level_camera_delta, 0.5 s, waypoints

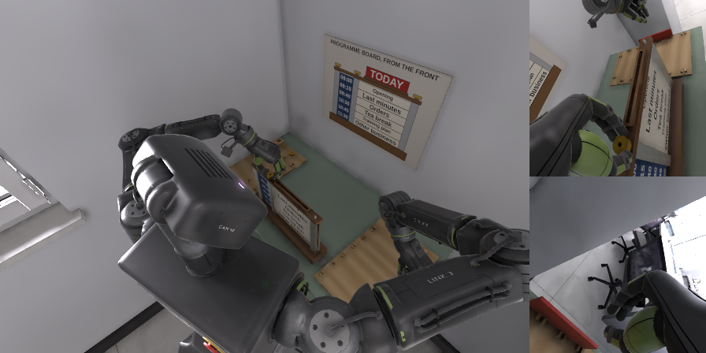R 293 800 304, -24 92 -30, 63 -8 -77, 13, tips 15 33 124, 24 61 125, 6 60 125, -10 40 66, -21 39 60. L -66 689 642, -1 100 1, -96 -1 28, 18, tips 16 -30 124, 23 -63 124, 6 -64 125, -9 -41 57, -21 -40 52. Base. Camera 939, -9 73 67, 99 12 0

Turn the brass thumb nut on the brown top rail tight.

R500500500t500500500i500501500m500500500r500500500l500500500 L502500501499562499501t500502500i500499500m500499500r500499500l500500499 B500500500
